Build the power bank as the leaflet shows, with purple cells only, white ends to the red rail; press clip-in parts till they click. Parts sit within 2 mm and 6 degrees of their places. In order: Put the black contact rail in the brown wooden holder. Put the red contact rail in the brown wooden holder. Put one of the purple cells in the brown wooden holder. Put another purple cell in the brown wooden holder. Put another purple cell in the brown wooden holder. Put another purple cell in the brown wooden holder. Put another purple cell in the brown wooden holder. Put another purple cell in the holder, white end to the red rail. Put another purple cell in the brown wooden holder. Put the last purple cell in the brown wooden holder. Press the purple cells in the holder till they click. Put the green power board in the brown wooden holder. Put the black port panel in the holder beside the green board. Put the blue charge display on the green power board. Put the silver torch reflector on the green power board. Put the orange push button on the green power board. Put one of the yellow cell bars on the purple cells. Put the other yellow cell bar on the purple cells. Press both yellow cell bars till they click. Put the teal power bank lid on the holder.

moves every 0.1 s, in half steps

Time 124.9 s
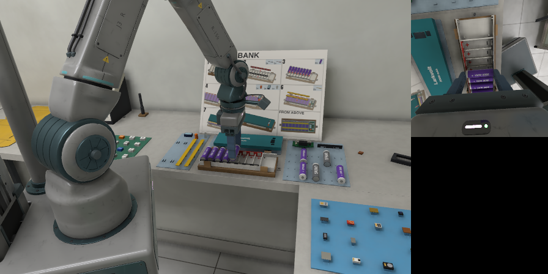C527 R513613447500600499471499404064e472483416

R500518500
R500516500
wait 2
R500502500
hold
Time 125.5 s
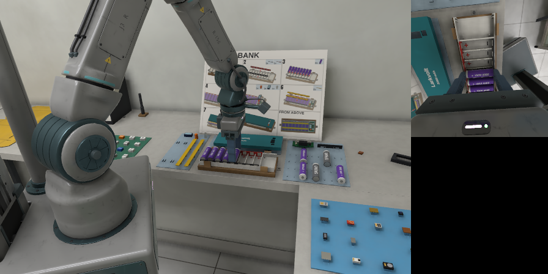C527 R513616447500600499471499404064e473485418

R500502500500500500510
R500502500500500500506
hold
hold
hold
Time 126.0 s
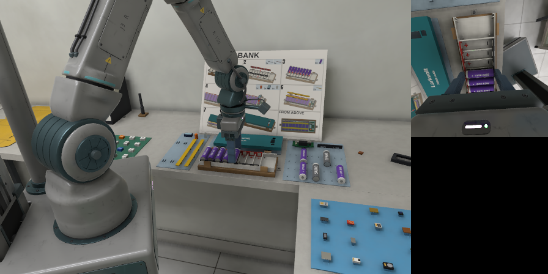C527 R513616447500600499471499404070e473485418

hold
R500484500
R504470499
R515470493
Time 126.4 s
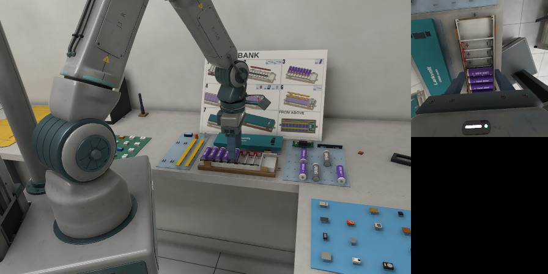C527 R514612447501600499471500404070e472483416

R534480486
R567490476
R594496467
R608500459
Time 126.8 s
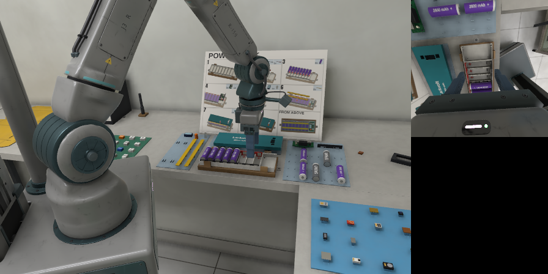C527 R529610441500600499471499404070e477485413

R616500455
R618500455
R618500457
R618500457
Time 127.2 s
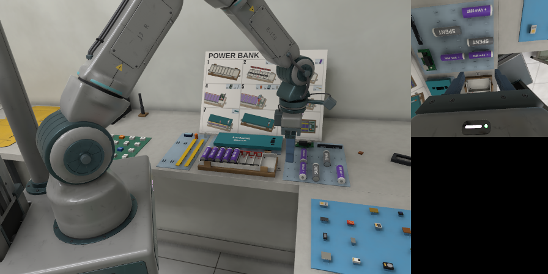C527 R553610432500600499471499404070e491492410

R618500455
R614502456
R605504459
R582514469
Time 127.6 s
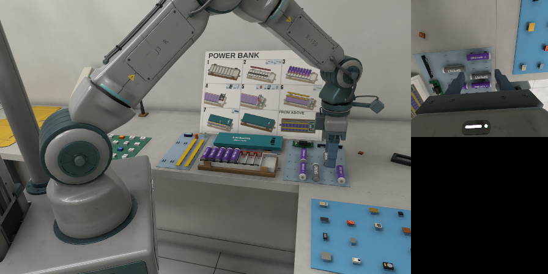C527 R574611425500600499471499404070e504502406

R555522480
R527524491
R508518499
R500510500
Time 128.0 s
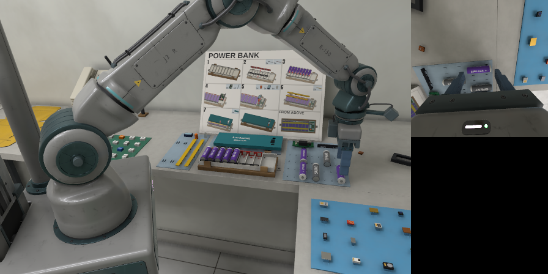C527 R581615422500600499471499404070e510508405

hold
hold
hold
R500510500
R500520500
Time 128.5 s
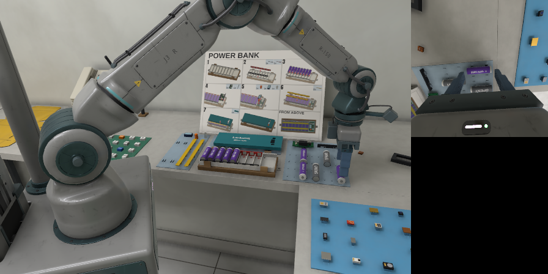C527 R581617422500600499471499404070e510509405

R500526500
R500522500
R500514500
hold
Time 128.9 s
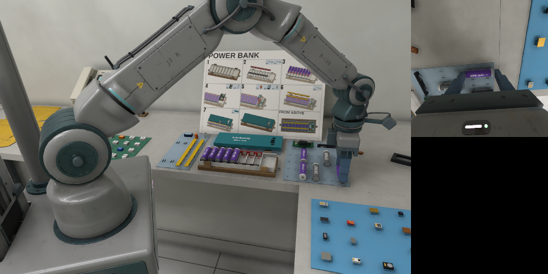C527 R581621422500600499471499404070e511511406

hold
R498500500502500500485
hold
R500500500500500500500
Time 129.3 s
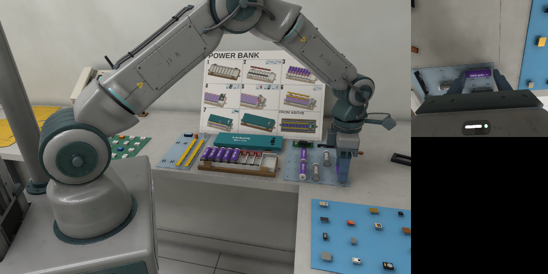C527 R581621422501600500470500404064e511511405

hold
hold
hold
R500484500
R500466500
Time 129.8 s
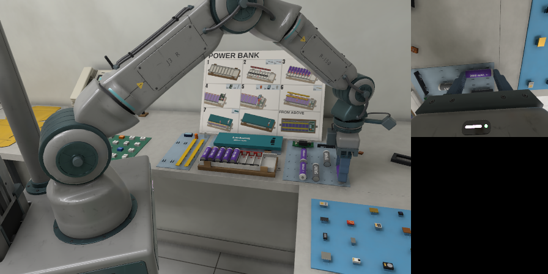C527 R581620422500600499471499404064e511511406

R496450501500496500500
R490448502500486500500
R473464509500462500500
R456484516500438500500
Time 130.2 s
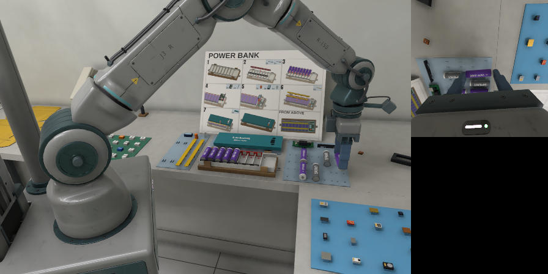C527 R580611422501600499478499403064e507504404

R441496523500416500500
R432498526500402502500
R426498527500396502500
R426498527500394500500
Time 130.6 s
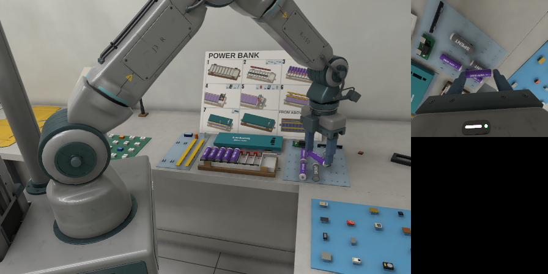C527 R565610428500600500548500412064e502497400

R428498527500394500500
R426498529500394500500
R426500527500394500500e478476490
R426500527500394500500
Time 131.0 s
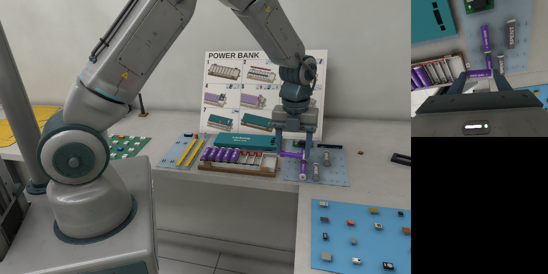C527 R550610434500600500596500471064e497491397

R428498527500394500500
R428498527500394502500
R428498527500394502500
R426500527500396500500
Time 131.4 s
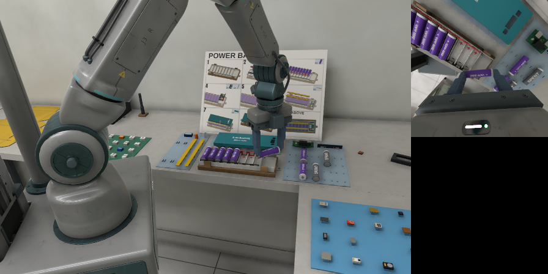C527 R534610439500600499589500546064e494488394

R428500527500398500500
R433500526500404500500
R449506519502424500500
R464510512502448500500
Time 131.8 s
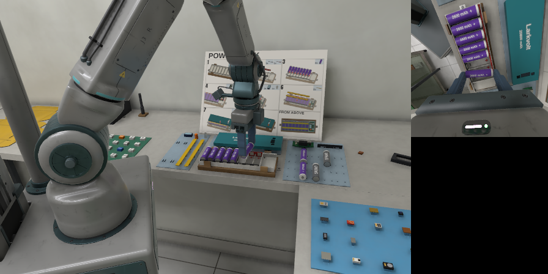C527 R521610444501600500541500591064e493486393

R481512505500474502500
R494508503500490502500
hold
hold
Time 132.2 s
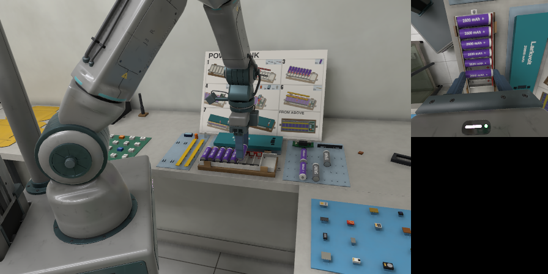C527 R519612445500600500529500596064e494487393

R500500500
hold
R500502500
R498508498
R498516498
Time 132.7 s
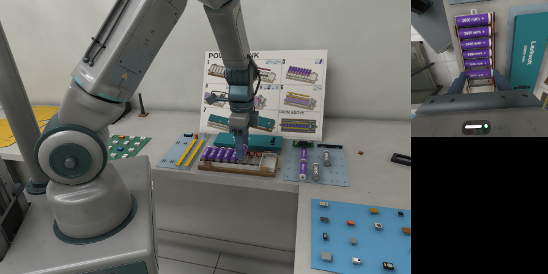C527 R518613445500600500530500596064e494488393

R498520498
R500518500500500498500
R500510500
hold
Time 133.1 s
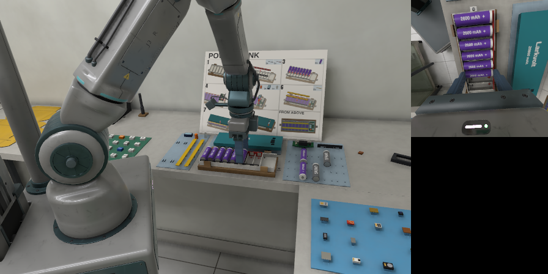C527 R518616445501600500530500596064e495489395

hold
R500502498498500502510
R500502498498500500505
R500502500500500500500
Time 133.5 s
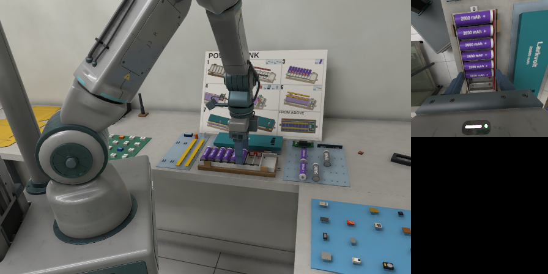C527 R518617445500600499530501596069e496489395

hold
hold
hold
R500484500
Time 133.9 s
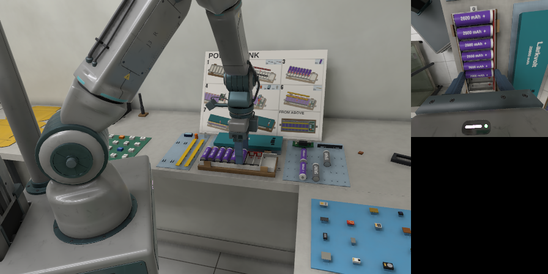C527 R518616445500600499530501596069e496489395

R502470500
R513468494
R528478487
R559488475
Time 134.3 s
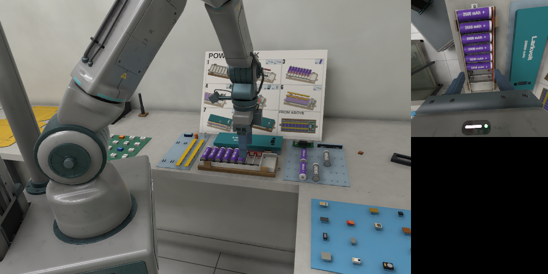C527 R522611443500600499530500596069e494487392

R585496465
R602500458
R610502454
R608502455
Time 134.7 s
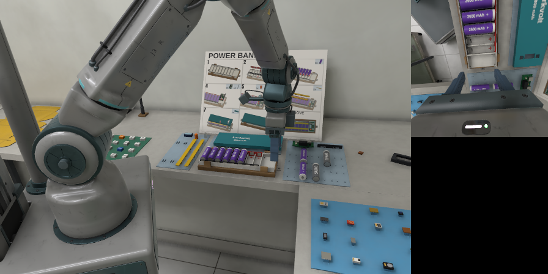C527 R544611435500600499530501596069e502492385

R600504456
R575514466
R549524479
R525524492
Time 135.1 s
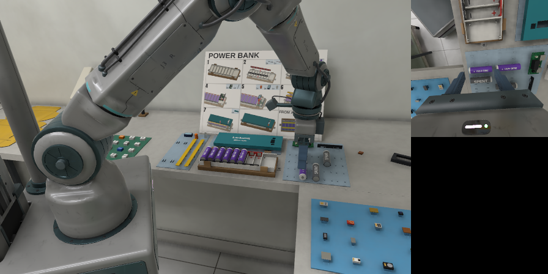C527 R558614429500600499530501596069e509500381

R508518499
hold
R498502500
hold
hold
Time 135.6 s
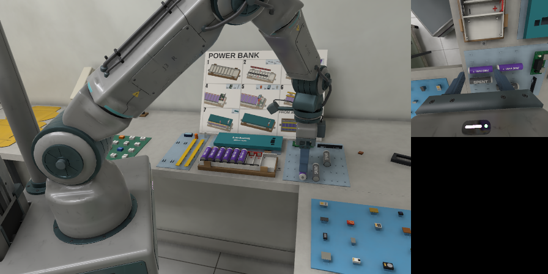C527 R558616429500600499530501596069e511501381

R500510500
R500520500
R500526500
R500522500
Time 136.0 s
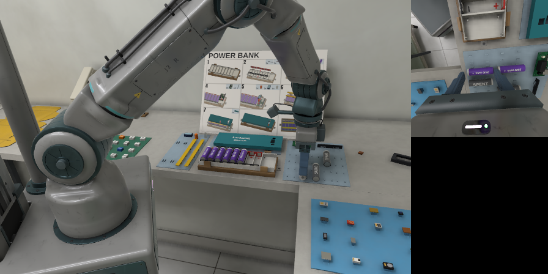C527 R558619429500600499529501596069e512503382

R500514500
hold
hold
hold
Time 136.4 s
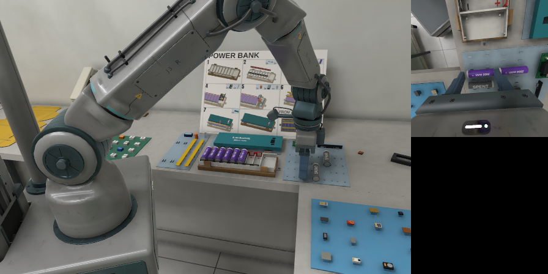C527 R558621429500600499529501596069e513504382

R500500498500500500486
hold
hold
R500500500
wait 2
R500484500
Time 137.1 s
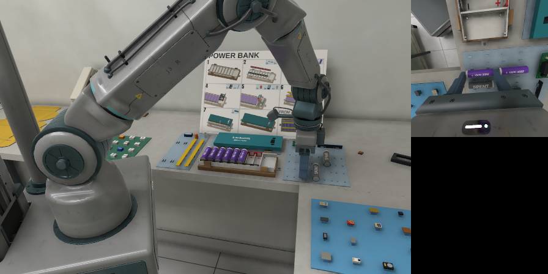C527 R558621429500600499529501596064e513504382

R500468500
R498452500500504500500
R494450501500514500500
R485464507500538500500
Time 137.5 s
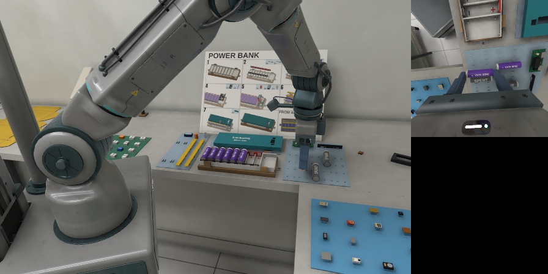C527 R558613429500600499534501594064e509499381

R476484512500562500500
R466496516500584500500
R462498517500598500500
R458498517498604500500
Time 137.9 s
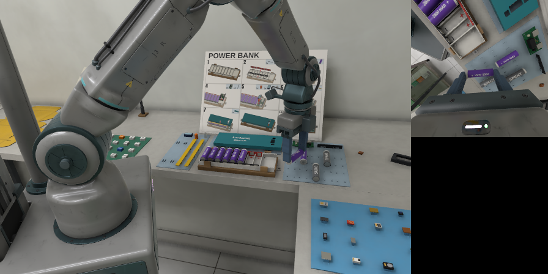C527 R552610431500600500573500569064e503494387

R458500517498606502500
R461500519500606500500
R460500517500606500500
R460498517500606500500
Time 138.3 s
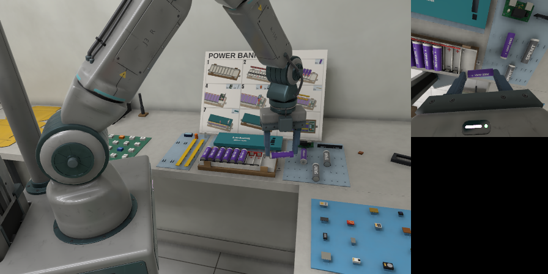C527 R543610435500600499599500490064e495489396

R458500517500606500500
R458500517500606500500
R459500519500606500500
R460500517500606500500
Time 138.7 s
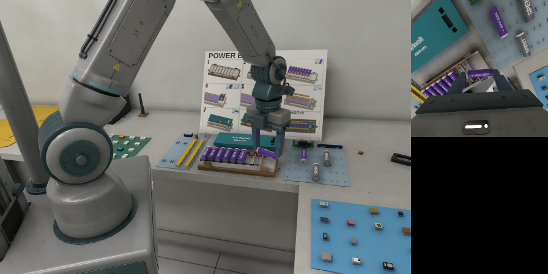C527 R534610439501600500564499423064e487486405

R460500517500606500500
R460498517500604500500
R462500517500598502500
R472506513500576500500
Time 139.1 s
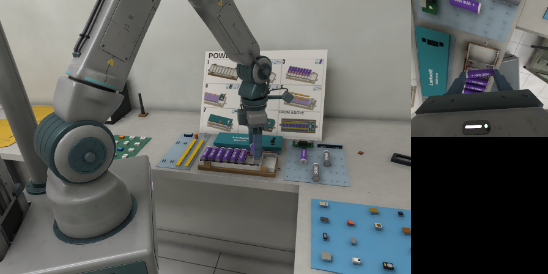C527 R526610443500600500495500400064e479485412

R481510507500552500500
R490510504500528500500
R496508501
hold
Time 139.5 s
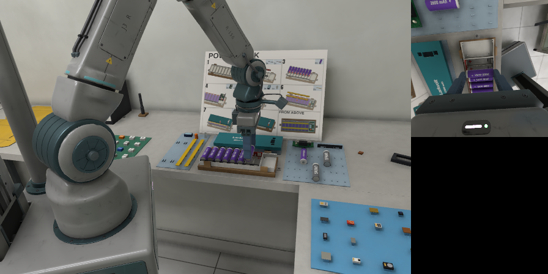C527 R524612444500600499470500404064e477485415

hold
hold
R502506500
R502514500
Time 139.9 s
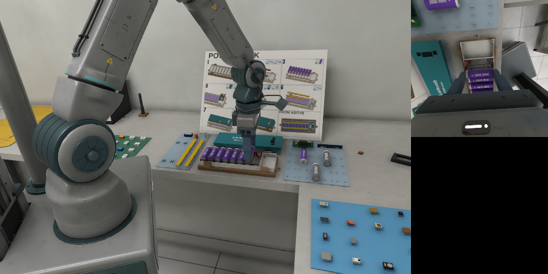C527 R524613444500600499471500404064e477485415

R500518500
R500516500
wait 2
R500502500
hold
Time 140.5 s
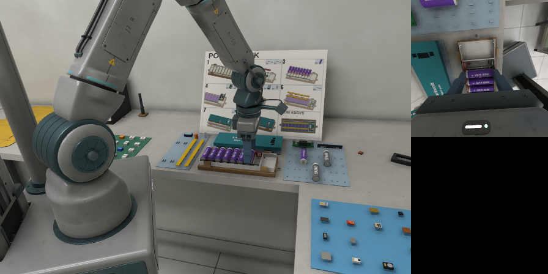C527 R524616444500600499471500404064e479487416

R500502500500502500510
R500502500500502500506
hold
hold
